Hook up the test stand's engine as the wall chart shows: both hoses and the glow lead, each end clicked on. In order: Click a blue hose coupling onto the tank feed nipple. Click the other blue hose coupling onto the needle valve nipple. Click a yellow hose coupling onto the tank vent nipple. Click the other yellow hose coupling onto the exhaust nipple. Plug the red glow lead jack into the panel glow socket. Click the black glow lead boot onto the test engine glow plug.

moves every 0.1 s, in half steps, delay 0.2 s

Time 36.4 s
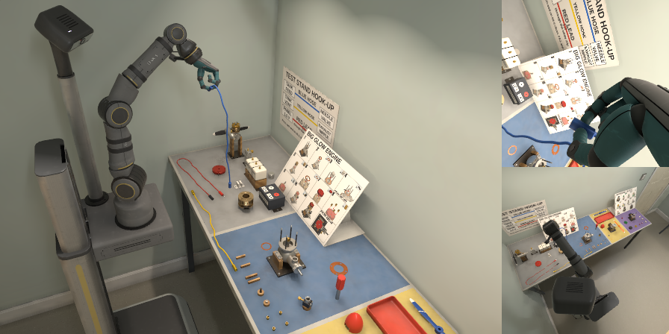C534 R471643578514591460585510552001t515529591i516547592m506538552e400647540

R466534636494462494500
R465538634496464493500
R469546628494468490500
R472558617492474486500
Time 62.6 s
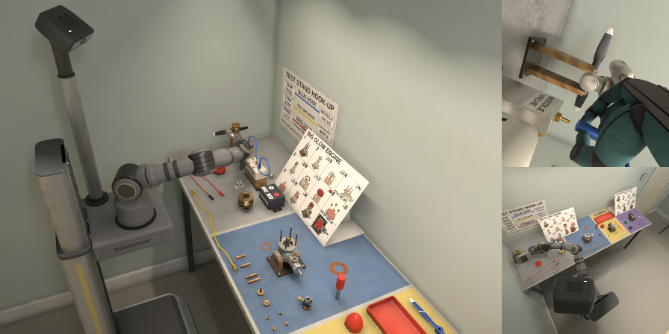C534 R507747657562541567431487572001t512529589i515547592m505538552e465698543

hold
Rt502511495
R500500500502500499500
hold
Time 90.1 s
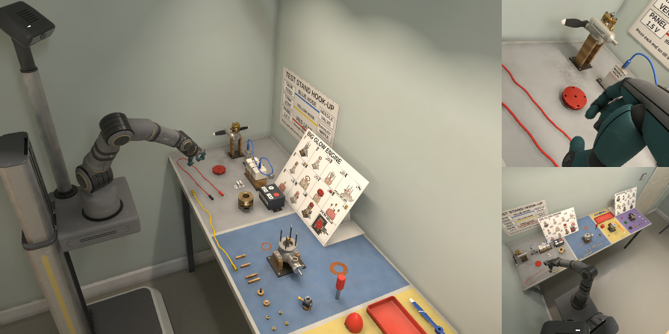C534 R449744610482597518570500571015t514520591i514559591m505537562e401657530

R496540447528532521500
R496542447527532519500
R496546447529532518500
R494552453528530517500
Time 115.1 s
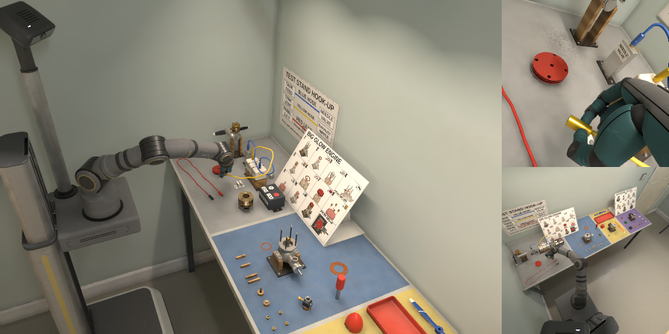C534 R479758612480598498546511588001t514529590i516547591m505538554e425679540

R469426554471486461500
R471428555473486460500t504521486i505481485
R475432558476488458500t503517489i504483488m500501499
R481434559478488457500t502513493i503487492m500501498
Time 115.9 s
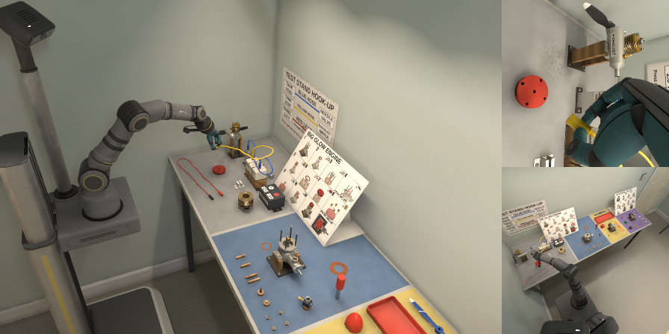C534 R471735629527591469540518590001t515529590i516547591m505539551e406660560

R494448563485492453500t501513493i503487492
R495450565487492452500t502516491i504485490
R499454563487490452500t502518489i504483487e483512544
R503460563490488453500t503520487i505481485
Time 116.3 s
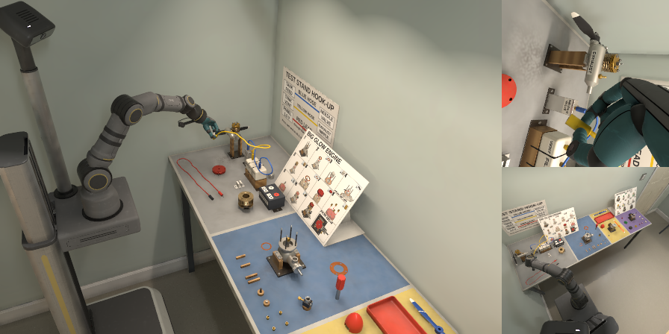C534 R471726639552577463540516590001t515529590i515547591m505538552e399659569

R512468562492486454500t503522485i505480483
R519478563496484456500t503523484i505479482
R526490563498482460500
R534500561502480462500
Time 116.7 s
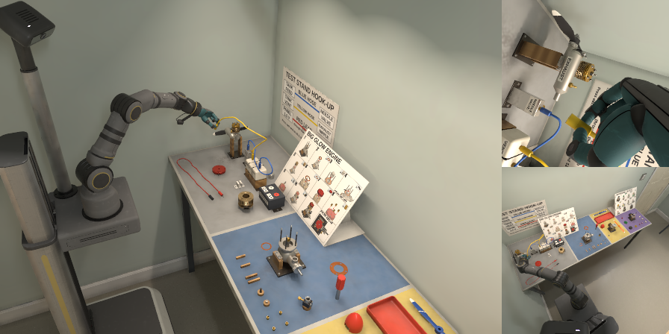C534 R472718650572559463539511592001t515529590i516547591m505538552e397662576

R540508558505478465500
R541512553506478467500
R536514544506480474500
R530512533505484481500
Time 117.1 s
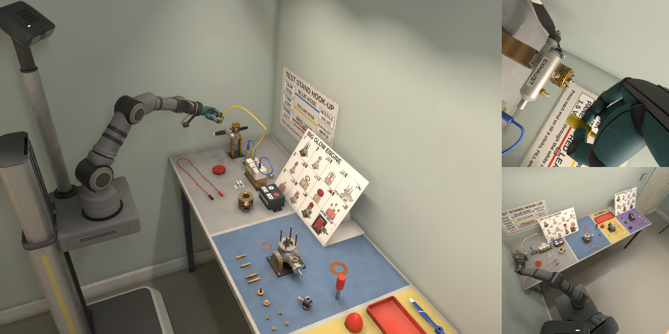C534 R477717660586541471531504595000t515530590i516547591m505539552e398667583

R518508520505490488500
Rt503521486i505480484
R504500503501498497500t502517489i504483487m500500499
Rt501513493i503486491
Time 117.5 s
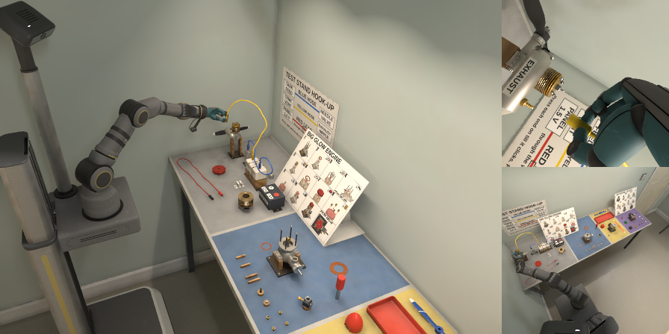C534 R483719667593530480522497598000t515530590i516547591m505539552e400672587

Rt500510495i502489493
hold
Rm500500501
R507504496499500498500
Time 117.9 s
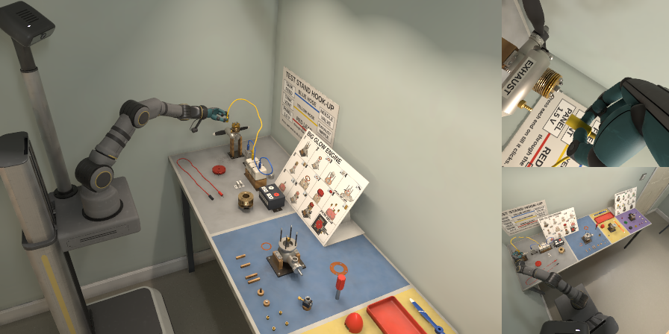C534 R483719668594529481521497598001t515529590i516547591m505539552e400673587

R518516492497500495500
R526528490495500491500
R529534491495500491500
R521532493496500493500t503511494m500499500
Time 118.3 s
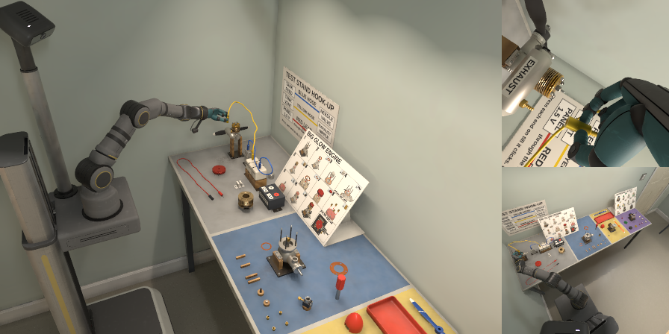C534 R484719668594528481521497598001t513529590i517547591m505539552e400674587

R513528495
R505520497
hold
hold
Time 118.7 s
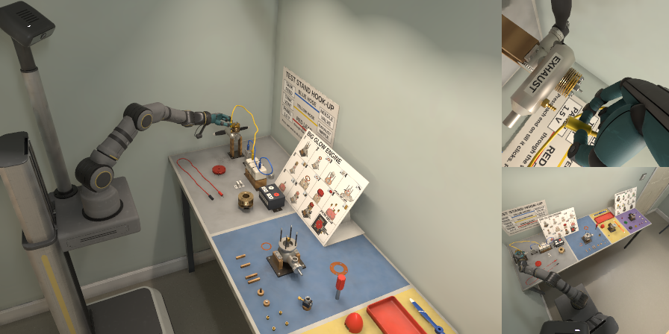C534 R488725667595524480521499598001t514528590i517547591m505538553e402677589

hold
R501500497
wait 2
R501500497504500500500
R501500497510500497500
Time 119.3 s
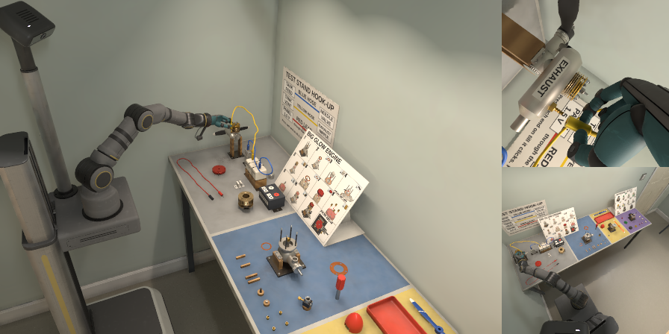C534 R488726667595523480521499598001t514528590i517547591m505538552e402678589

R501502497516500496500
R502502499518500495500t504511495
R500502500518500495500
R500500500516500496500
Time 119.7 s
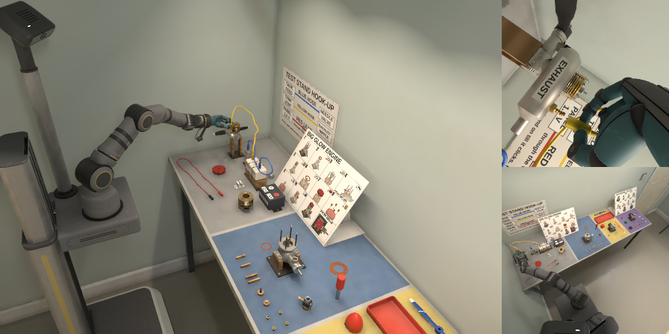C534 R488727666596523481521493598001t514528590i517547591m505538552e403678589

hold
hold
hold
hold
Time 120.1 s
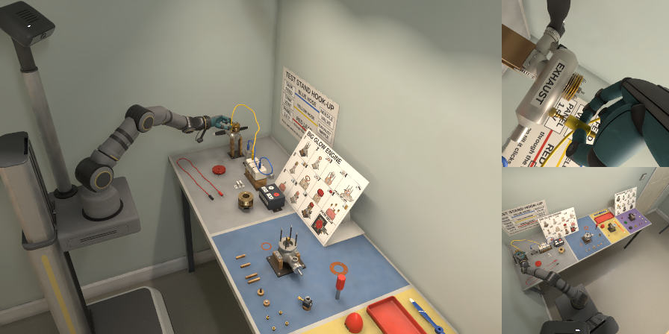C534 R488727667596522483520485597001t515528590i517546591m505538552e403679590

hold
hold
R501500497
hold
hold
R503498496
hold
R501498497
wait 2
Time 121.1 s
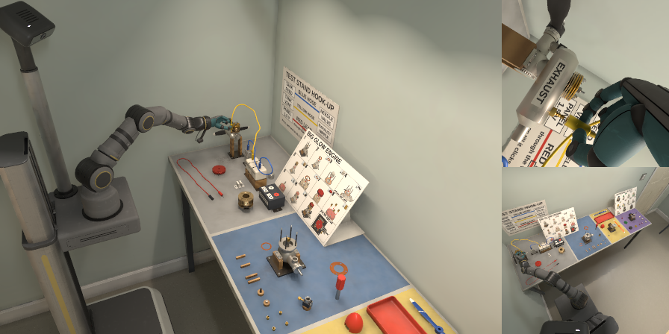C534 R488727667596522483520485597001t515528590i517546591m505538552e403679589

R499500498497500499500
hold
R499502498495500498500
R502502499495500498500
R502504499495500498500
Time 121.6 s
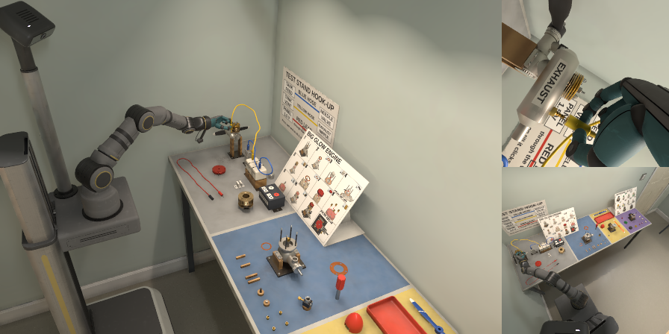C534 R488727667596522483520486597001t515528590i517546591m505538552e403679590

R502508499
R501510497500500500500
R501512497
R500514496504500500500t503513494i501488492
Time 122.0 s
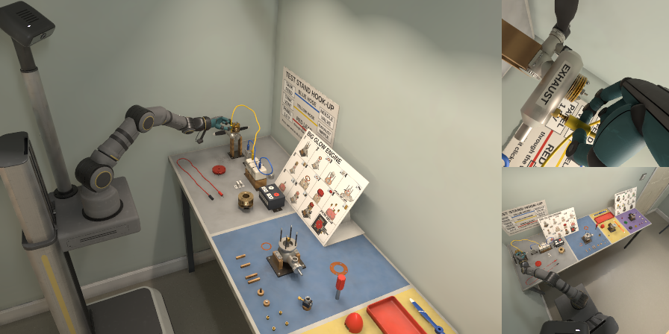C534 R488728667596520482520488597001t515528590i517547591m505538552e403679590

R500516496506500499500t504515492i502486490
R500518496506500499500t504518490i502484488
R501520497507500501500t504520488i504483486
R501524497507500501500t504522487i505481485
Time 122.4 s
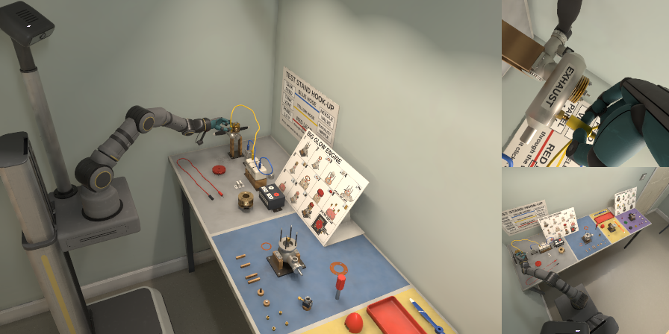C534 R488729666596520483520485597001t516529590i516547591m505538552e403680590

R501526497t505523484i506479482
R501530497503500501500
R502532499t504523484
R502532499t504522484
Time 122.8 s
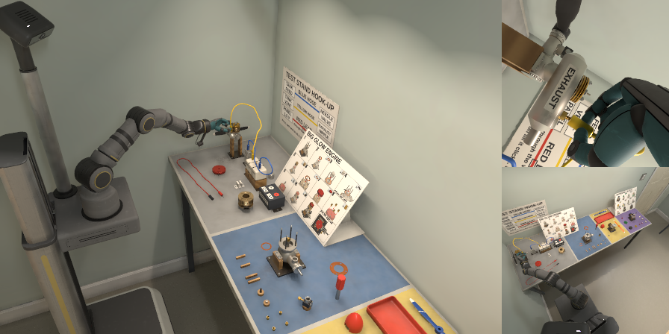C534 R488730666597520483520481596000t514530590i515547591m505538552e404681591

hold
hold
hold
hold
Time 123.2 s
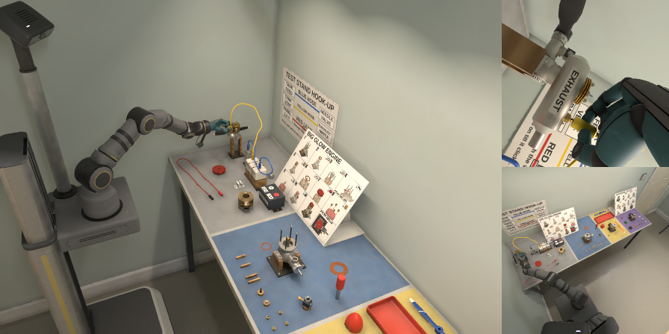C534 R487731666597520483520480596000t511531589i515548592m505538552e404682591

hold
hold
hold
R504520500
R504516500
